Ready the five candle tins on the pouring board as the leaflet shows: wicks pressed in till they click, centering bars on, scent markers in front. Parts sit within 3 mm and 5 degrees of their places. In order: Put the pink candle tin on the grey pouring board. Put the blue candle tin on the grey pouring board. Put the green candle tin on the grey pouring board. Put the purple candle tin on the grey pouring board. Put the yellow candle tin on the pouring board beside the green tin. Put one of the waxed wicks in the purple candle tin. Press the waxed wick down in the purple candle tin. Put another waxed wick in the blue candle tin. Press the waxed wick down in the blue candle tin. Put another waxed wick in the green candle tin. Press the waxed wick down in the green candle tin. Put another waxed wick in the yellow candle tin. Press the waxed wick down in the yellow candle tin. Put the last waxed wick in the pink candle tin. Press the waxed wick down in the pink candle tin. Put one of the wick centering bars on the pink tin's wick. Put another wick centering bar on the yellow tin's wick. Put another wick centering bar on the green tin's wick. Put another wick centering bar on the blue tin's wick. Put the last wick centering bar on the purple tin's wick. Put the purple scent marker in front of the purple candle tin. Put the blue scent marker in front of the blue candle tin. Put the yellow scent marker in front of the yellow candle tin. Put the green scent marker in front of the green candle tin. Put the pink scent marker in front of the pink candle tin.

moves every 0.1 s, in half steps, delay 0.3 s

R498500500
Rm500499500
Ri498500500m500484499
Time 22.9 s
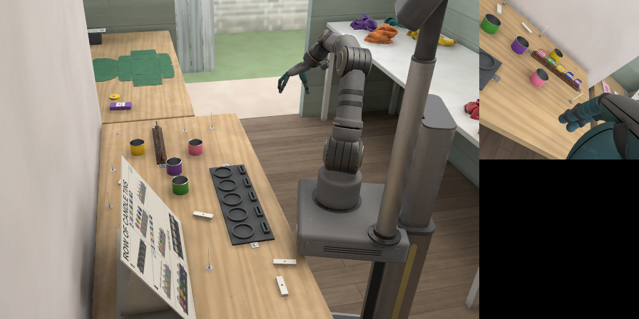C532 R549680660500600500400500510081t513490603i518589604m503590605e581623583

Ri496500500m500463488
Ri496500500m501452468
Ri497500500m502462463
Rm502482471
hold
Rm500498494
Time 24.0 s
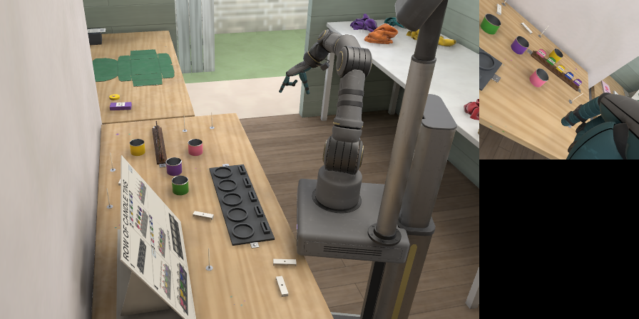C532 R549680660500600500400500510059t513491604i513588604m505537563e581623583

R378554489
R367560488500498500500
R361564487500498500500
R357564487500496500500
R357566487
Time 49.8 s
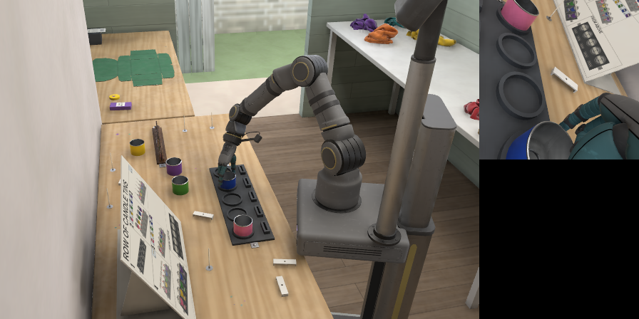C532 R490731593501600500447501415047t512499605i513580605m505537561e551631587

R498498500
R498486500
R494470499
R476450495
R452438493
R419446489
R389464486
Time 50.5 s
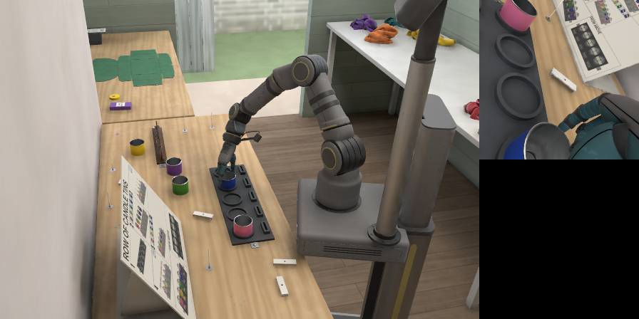C532 R490728593501600500447501415047t512499605i513580605m505537562e551630586

R367482482
R357494481500500502500
R359504481
R369516482
R397532485
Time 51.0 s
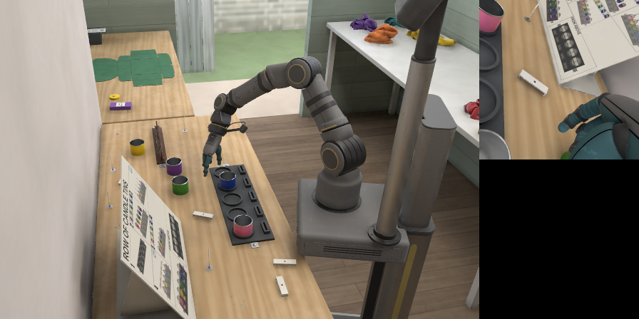C532 R473720591502600500447501415047t512499605i513580605m505537562e542635585

R429544488
R460538494
hold
hold
hold
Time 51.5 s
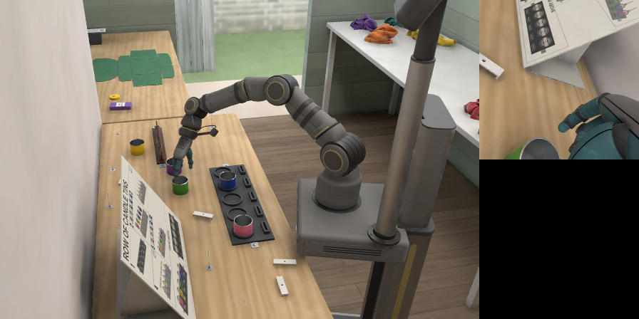C532 R451726588501600500447501415047t512499605i513580605m505537562e529649585

hold
hold
R500508500
R500516500
R500524500
R500528500
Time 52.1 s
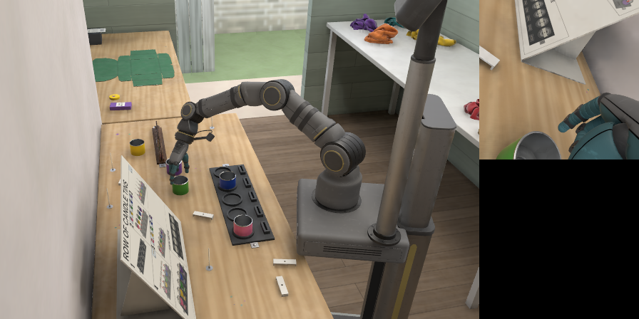C532 R450727588500600500447500415047t512499605i513580605m505537562e529650586

R500526500
R500522500
hold
R500508500
hold
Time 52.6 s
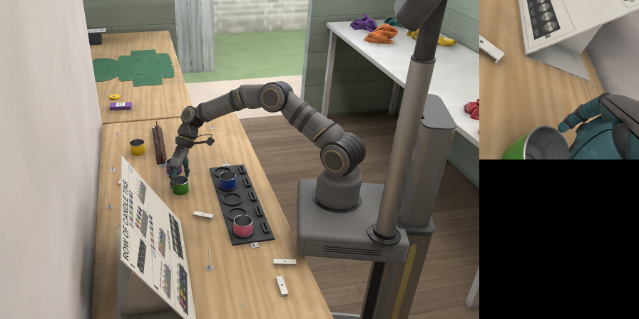C532 R450732588500600500447500415047t512499605i513580605m505537562e528652586

hold
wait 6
R502500500t500503500i500495500
hold
Ri500495500
Rt500503500i500495500
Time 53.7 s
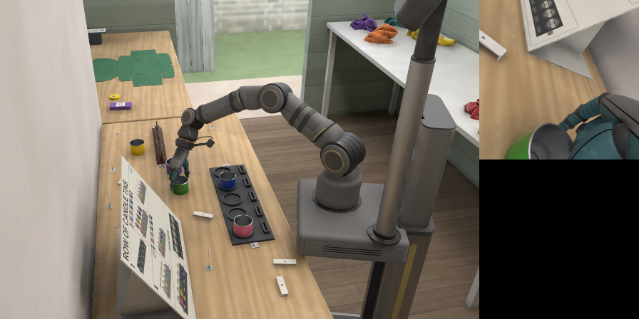C532 R450733588500600500447500415046t512499605i513579605m505537562e528653586

Ri500495500
Rt500502500i500495500
Rt500502500i500495500
Rt500502500i500495500
Ri500499500
Ri500497500
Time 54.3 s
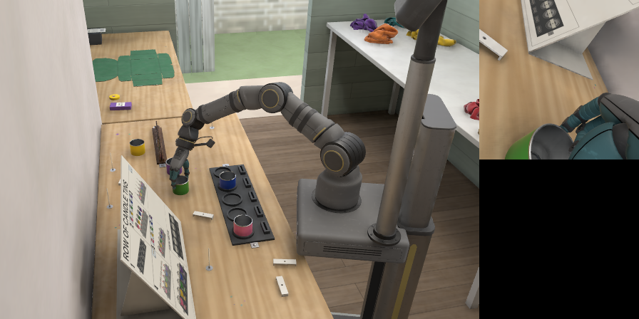C532 R450733588500600500447500415037t512504605i513569605m505537562e528653586

Rt500506500i500493499m500500498
Rt501510500i501489499m500500497
hold
Rt501511500i501489499m500500497
R500488500m500500497
R500470500
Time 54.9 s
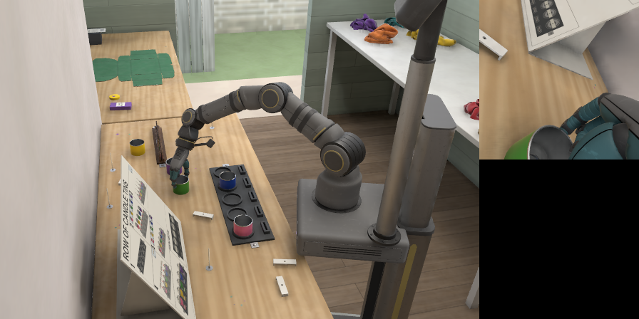C532 R450733588500600500447500415035t513505605i513567605m505537560e528653586

R502442498m500500497
R506414499
R525402491
R556408482m500500498
R590432469
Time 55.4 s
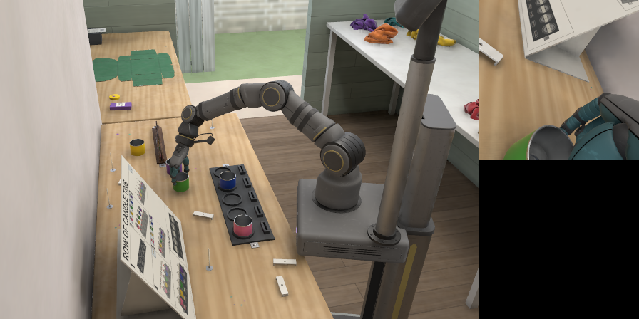C532 R451725588500600500447500415035t513505605i513567605m505537555e529650586

R615458464
R627480459t500512500m500501498
R633494456
R636502454
R636506454
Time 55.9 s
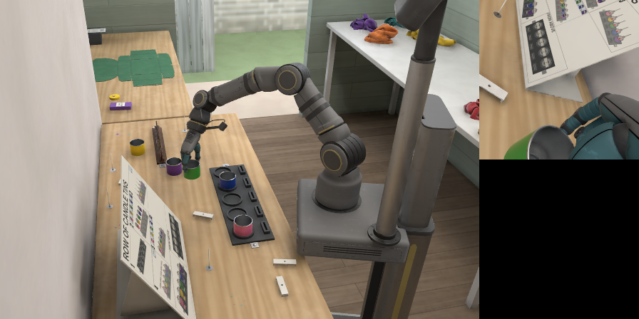C532 R465714583500600500447500415035t513505605i513567605m505537554e542632581

R625524459
R604552465
R575572476
R544578487
R521564494
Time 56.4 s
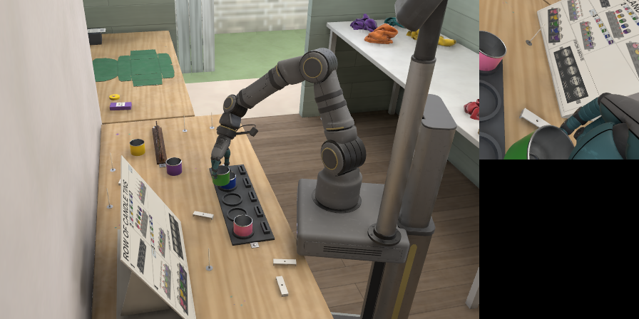C532 R491718574500600500447500415035t513505605i513567605m505538552e557621573

hold
hold
hold
R500502500
hold
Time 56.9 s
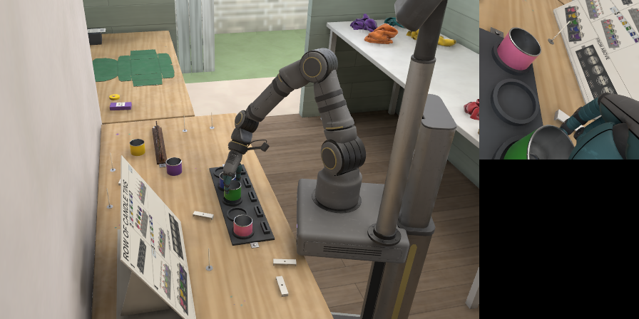C532 R495727573500600500447500415035t513505605i513567605m505538552e555623576

hold
R498502498
R496504496502500498500
R496508496
R496512498
R498516500
R500518500
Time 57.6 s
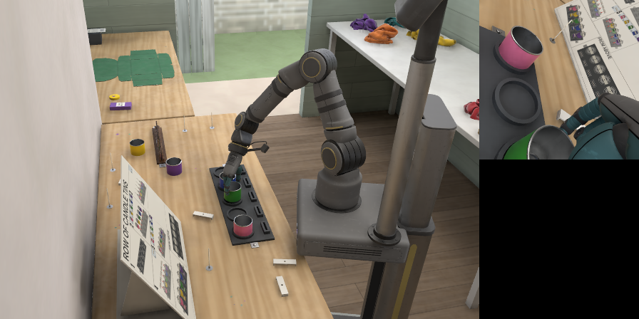C532 R495728572501600501447501415035t513505605i513567605m505538552e555623577

R500514500
hold
Rt499511499
hold
hold
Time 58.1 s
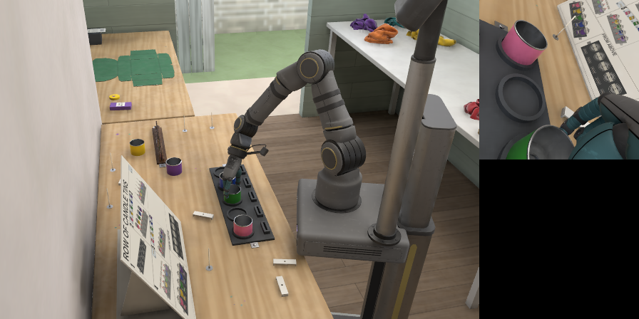C532 R495731572501600501447502415035t513505605i513567605m505538552e554625578

Rt500506500i500495499
Rt501500500i500499500
Rt501499500i500501500
Rt501498500i500501500
Rt500498501i500502500
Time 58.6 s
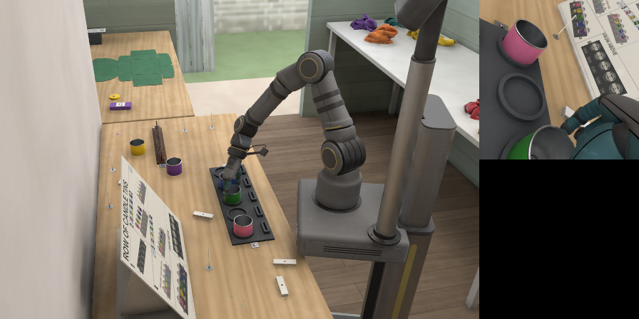C532 R495731572501600501447502415037t512504604i512568605m505538552e554625578

Rt500497501i500503500
Rt500493500i500511500m500499504
Rt500495500m500498506
Rt500498499m500499507
Rt500502500m500500506
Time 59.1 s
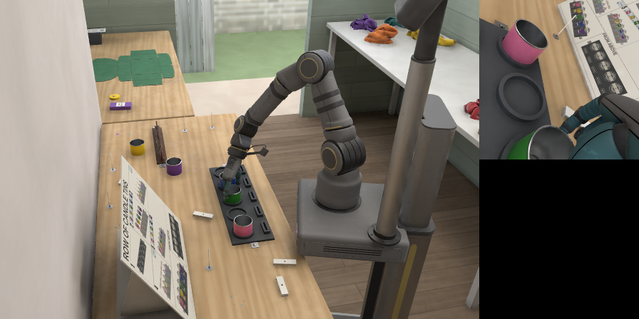C532 R495731572501600501447502415043t512500605i512572605m505538553e554625578

Rm500500504
Rm500500503
R500500502
hold
R502500504
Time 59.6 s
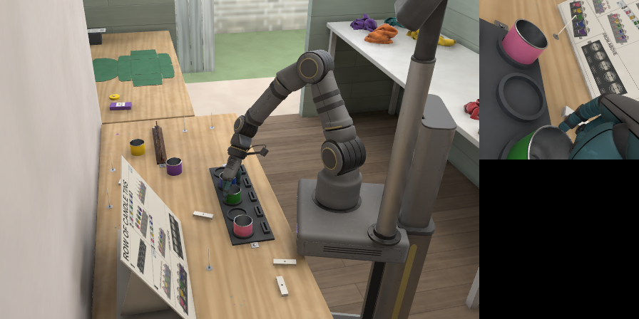C532 R495731572501600501447502415047t512499605i512580605m505536562e554625578

hold
R502492504
R500478504
R491460509500502500500
R478442520500504500500
R456440537500510500500
R429452557500518500500
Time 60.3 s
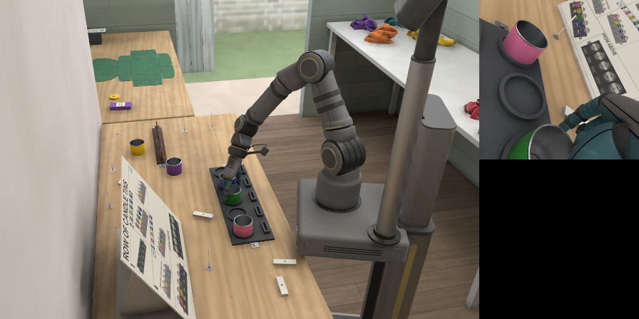C532 R495730573501600501447502415047t512499605i512580605m505536562e555624577

R409472575500526500500
R396486585500530502500
R392494591500532502500
R390498591500534502500
R390500591500534502500
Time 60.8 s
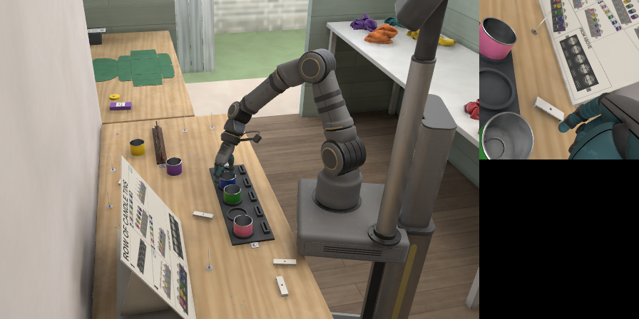C532 R483721583501600501438502422047t512499605i512580605m505536562e552626579

R389502593500534502500
R389502593500534502500
R389502593500534502500
R392504589500534502500
R394512585502532502500
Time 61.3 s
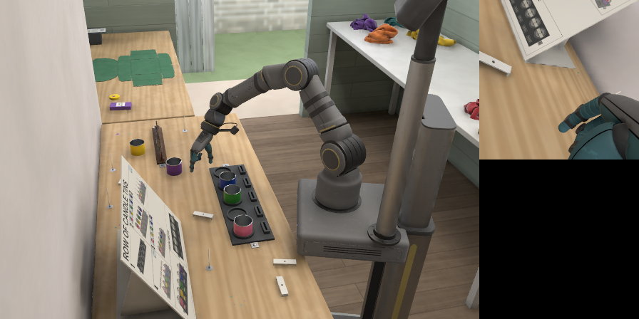C532 R462720600501600500423501437047t512499605i512580605m505536562e541637586

R412524573502526502500
R434540553
R460542532
hold
hold
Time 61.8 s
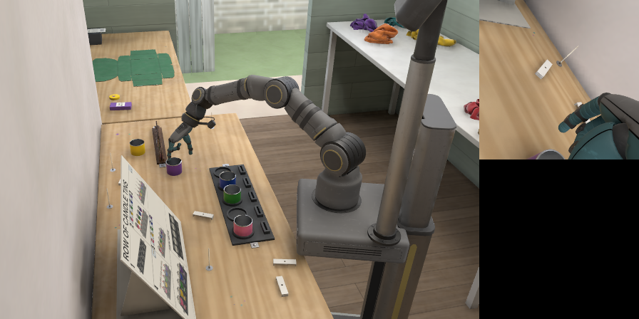C532 R445722614501600499413501451047t512499605i512580605m505536562e529656590

hold
hold
hold
R498508500
R498516500
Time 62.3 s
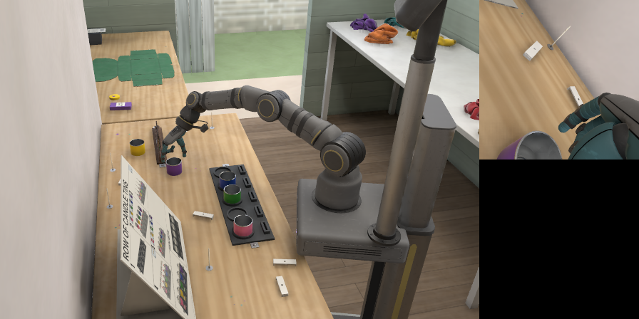C532 R442727617500600500412500453047t512499605i512580605m505536562e527662590

R498524500
R498528500
R500526500
R500522500
R500514500
hold
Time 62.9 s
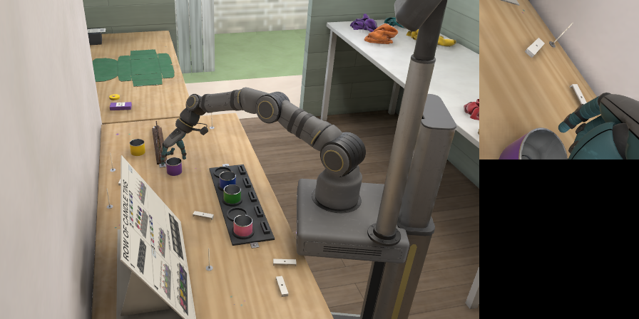C532 R441731617500600500412500453047t512499605i512580605m505536562e526664591

hold
hold
hold
Rt500503499i500494500
hold
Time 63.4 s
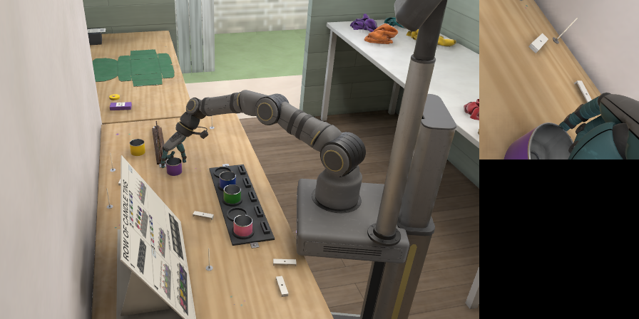C532 R441733617500600500412500453047t512499605i512580605m505536562e526665591

Rt500503500
Rt500505500i500495500
Rt500505500i500494500
hold
Rt500499500i500499500
Rt501503500i501496500
Rt501508500i501492500m500500498
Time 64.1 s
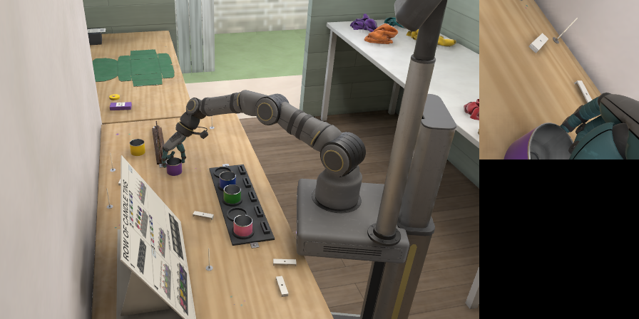C532 R441733617500600500412500453037t512504604i512571605m505536562e526665591

Rt501512500i501489499m500500497
Rt500511500
Rt500512500i501488499m500500497
R500486500m500500497
R500464500
R506434501t500512499m500500497
R514404500
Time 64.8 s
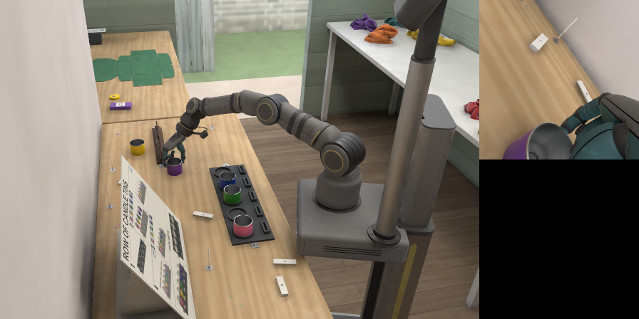C532 R441733617500600500412500453034t513506605i513569605m505537559e526665591

R543396497
R579412492m500500498
R616442486
R642470485
R655488483t501512500m500501499
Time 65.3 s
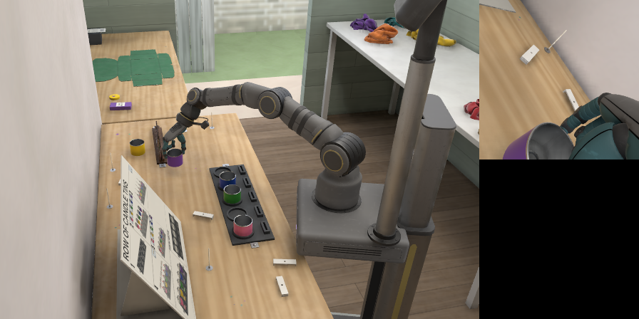C532 R444719617500600500412500453034t512506604i513569605m505537555e531652590

R659498483
R649516484
R630544486
R598568488
R561582493
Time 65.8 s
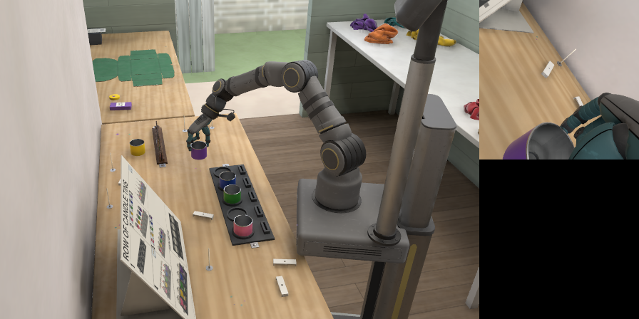C532 R473714614499600501412500453035t513506605i513569605m505537553e550631586

R531570495
R512546497
hold
hold
hold
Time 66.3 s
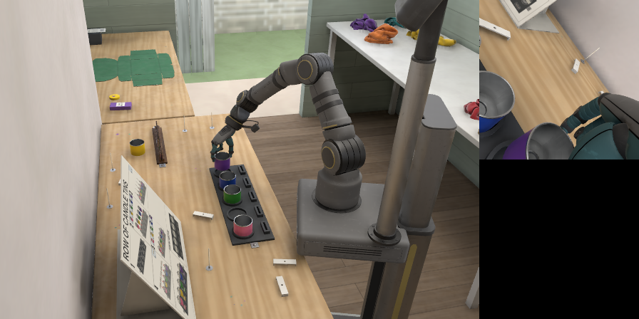C532 R486726613500600500412500453035t513506605i513569605m505538553e554631588

hold
hold
R496502502498500498500
R496504504
R496510504
R496514504500500498500
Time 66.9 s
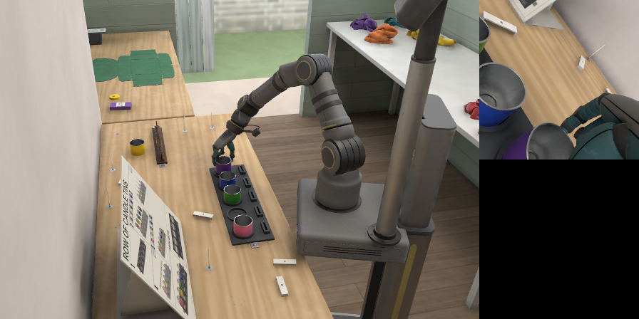C532 R486727613500600500412500453035t513506605i513569605m505538553e554631589

R498516502
R498518500
hold
hold
hold
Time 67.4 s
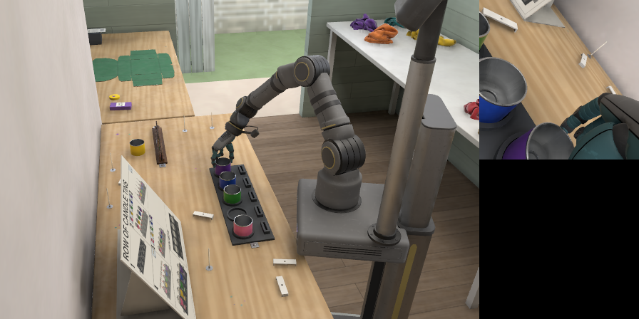C532 R485730613502600500412501453035t513506605i513569605m505538553e553633590

hold
Rt501506500i500494500
Rt501500500i500499500
Rt500499500i500501500
Rt500498500i500502500
Ri500502500
Rt500497500i500503500
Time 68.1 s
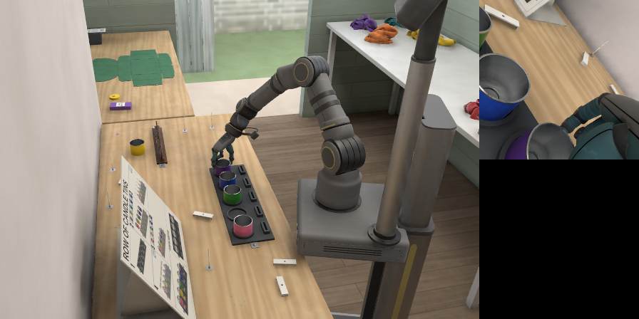C532 R485731613502600500412501453037t513504605i513571605m505538553e552633591

R500500500t500493500i500508500m500499503
Rt500495500m500500505
Rt500498500m500500505
Rm500500505
Rm500500504
Rm500499504
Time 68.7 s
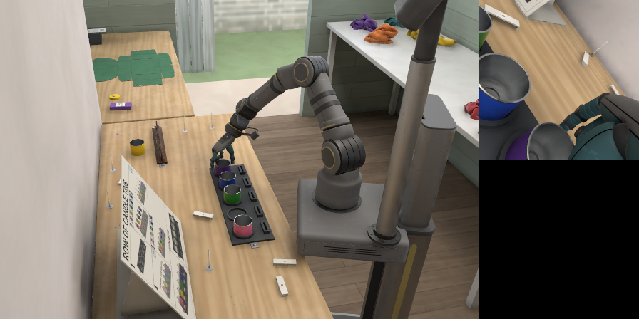C532 R485731613502600500412501453047t513498605i513579605m505537557e552633591

R500492502m500500502
R502480502
R502458502
R500436500
R500422500
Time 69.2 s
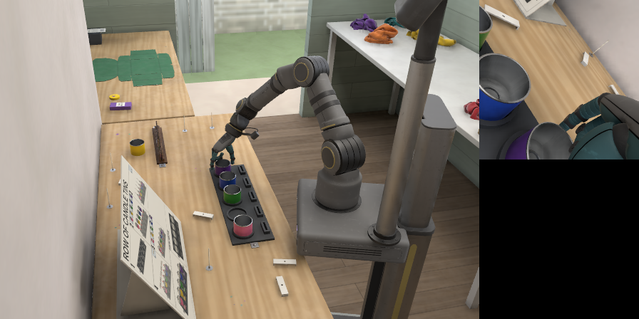C532 R485729613502600500412501453046t513499605i513579605m505537562e553633590

R498420498
R500436500
R500460500
R500480500
hold
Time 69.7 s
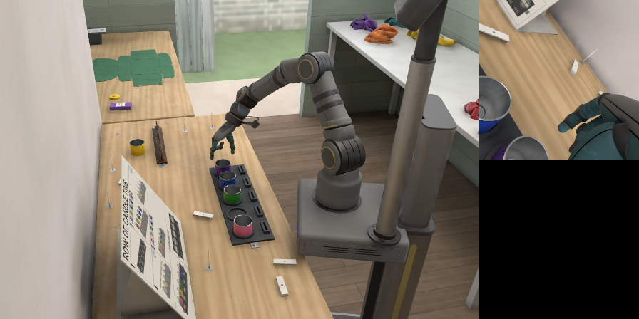C532 R485717613501600500412501453046t513499605i513579605m505537562e555628585

hold
hold
hold
B500497501
B501490506
B503479512
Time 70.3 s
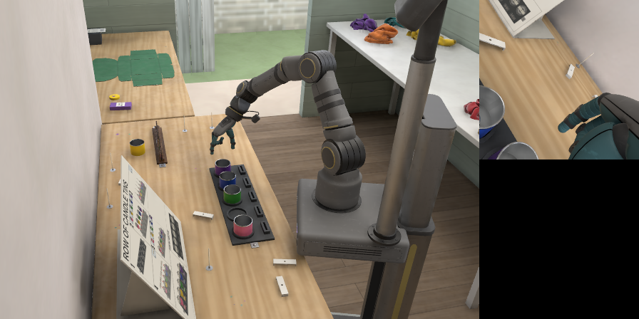C532 R486715613502600500412501453046t513499605i513579605m505537562e556627584

B506467518
B508456524
B509447529
B510440534
B511434537
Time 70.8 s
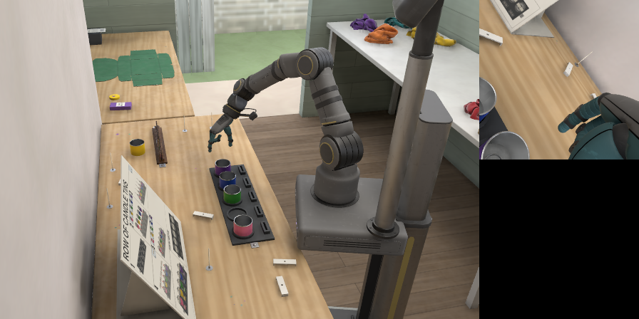C532 R482715620502600500414501449046t513499605i513579605m505537562e553627594

B512431539
B513429539
B513430539
B512432538
B511437535
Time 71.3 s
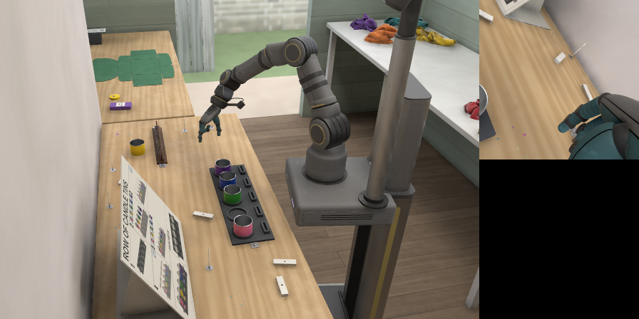C532 R470715639502600500421501438046t513499605i513579605m505537562e544627622

B510444531
B508452526
B506462521
B504473515
B502485509
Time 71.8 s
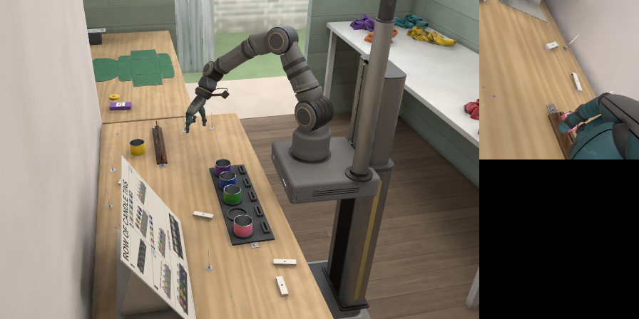C532 R457715655502600500429501430046t513499605i513579605m505537562e533627647

hold
hold
hold
hold
hold
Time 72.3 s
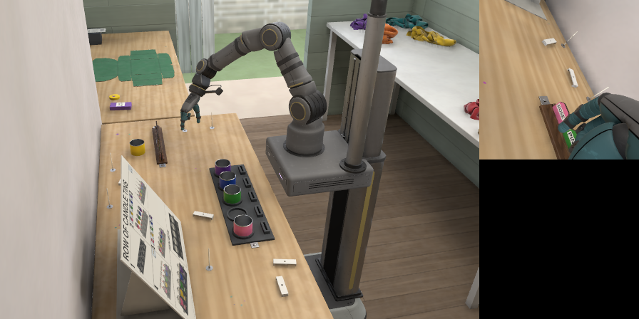C532 R453715658502600500431501428046t513499605i513579605m505537562e529627653

R480500496500504500500t500494500i500506500
R457500491500508500500t500492499i500508499
R425500488500514500500
R401500483500520500500
R382500479500524502500
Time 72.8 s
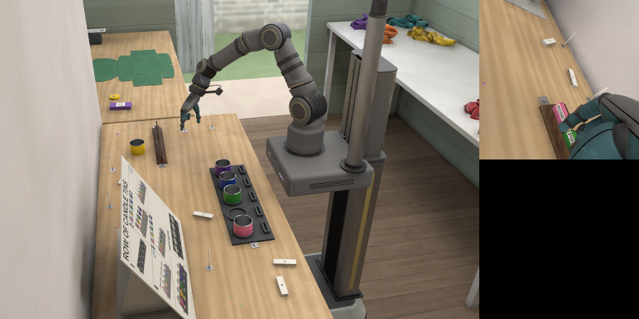C532 R450715658502600500429501429055t513494604i513586605m505537562e528628653

R370500478500526502500
R366500477500526504500
R362500477500526502500
R362500477502526504500
R364506475502524502500
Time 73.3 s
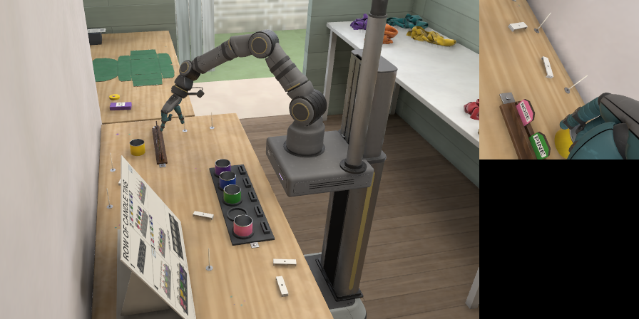C532 R428715655502600499420501440057t513491604i513585605m505537562e517636652

R380528477502520504500
R401552481502516502500
R435568487
R462568494
R482550496
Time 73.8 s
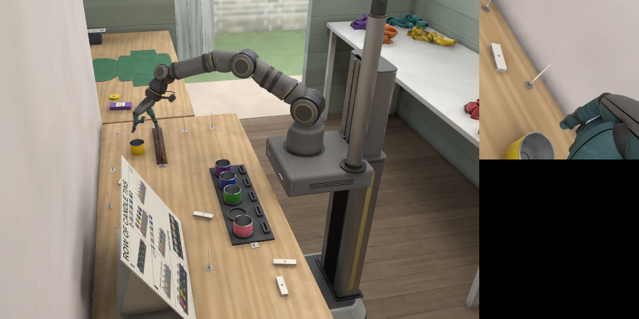C532 R407718651501600500413501451057t513491604i513585605m505537562e502654647

hold
R498512500500500502500
hold
hold
hold
